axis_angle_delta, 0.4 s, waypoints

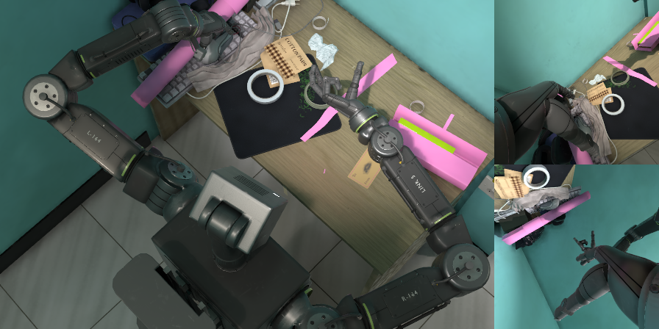R 512 149 1091, 65 68 33, -62 73 -29, 81, tips 13 -11 103, 20 89 104, 5 90 105, -8 34 56, -18 33 50. L 391 413 1036, 0 0 -100, -100 0 0, 61, tips 13 11 103, 13 -89 104, 5 -37 63, -8 -34 55, -18 -33 50. Camera -138 -296 2359, 25 31 -92, 71 -70 -4

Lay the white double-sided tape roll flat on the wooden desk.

right position: 8.0 -3.2 -9.9; rotation: 0.03 0.91 -0.41 50.7; thumb: 0.0 0.0 0.0; middle: 0.0 0.0 0.0; ring: 0.0 0.0 0.0; little: 0.0 0.0 0.0
left position: 0.0 0.0 0.0; gripper: 6.0; thumb: 0.0 0.0 0.0; index: 0.1 0.0 0.0; middle: 0.0 0.0 0.0; ring: 0.0 0.0 0.0; little: 0.0 0.0 0.0
